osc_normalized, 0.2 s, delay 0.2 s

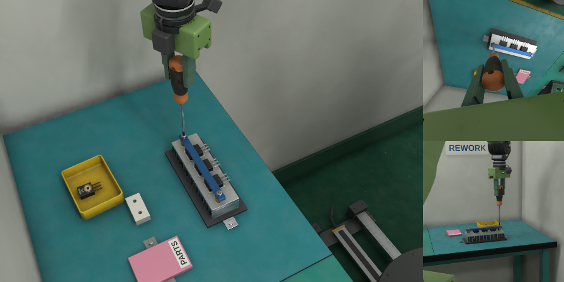R 791 -60 220, 1 0 -100, -91 41 0, 31. Base. Camera 625 533 769, 12 -64 -76, -99 -17 -1

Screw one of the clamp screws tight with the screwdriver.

[-0.002, -0.001, 0.000, -0.005, -0.011, -0.480, 0.97, 0.000, 0.000, 0.000]
